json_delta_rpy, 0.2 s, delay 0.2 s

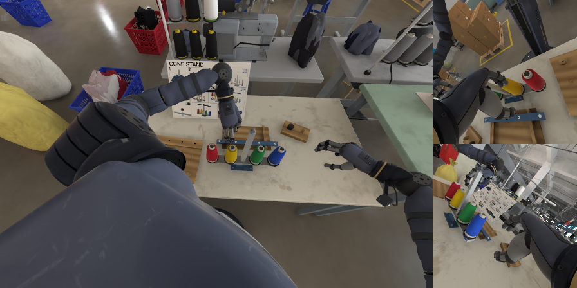R 562 -73 190, 2 53 -85, 13 84 53, 60, tips 15 9 125, 24 84 125, 7 84 125, -10 40 66, -21 39 59. L 387 271 193, 5 -3 -100, 53 85 0, 60, tips 15 -9 124, 24 -84 126, 6 -84 125, -10 -41 63, -21 -39 58. Base. Head 44 60. Camera 98 46 724, 36 35 -87, 70 -72 0

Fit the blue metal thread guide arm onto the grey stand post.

{"left": {"position": {"x": 33.5, "y": -12.9, "z": -27.4}, "rotation": {"roll": -1.4, "pitch": -1.6, "yaw": -4.7}, "ring": {"ring_x": 0.0, "ring_y": 1.0, "ring_z": 0.9}}}
